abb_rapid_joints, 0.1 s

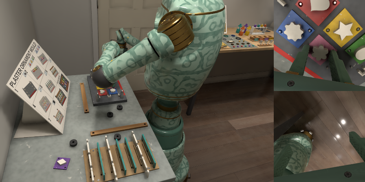R joints 7 5 22 102 134 135 109, 356 -384 -9, 0 0 -100, 0 -100 0, 110. L joints 56 11 -87 98 88 -111 -2, 338 -15 39, -1 0 -100, 83 -56 0, 39. Torso joints 376. Base. Camera 109 925 679, 7 -81 -58, -99 -14 8
T_ROB_R: MoveAbsJ [7.2,5.0,22.0,102.4,134.0,134.6,108.8], vmax, fine, tool0;
T_ROB_R: g_MoveTo 110.0;
T_ROB_L: MoveAbsJ [56.3,10.7,-86.8,98.3,87.8,-110.8,-2.1], vmax, fine, tool0;
T_ROB_L: g_MoveTo 38.6;
Set_torso [376.1];
Set_base [0.0,0.0,0.0];

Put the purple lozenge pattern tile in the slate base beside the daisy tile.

T_ROB_L: MoveAbsJ [57.3,10.8,-86.7,99.3,89.4,-111.8,-0.9], vmax, fine, tool0;
Set_base [0.1,-0.2,0.0];
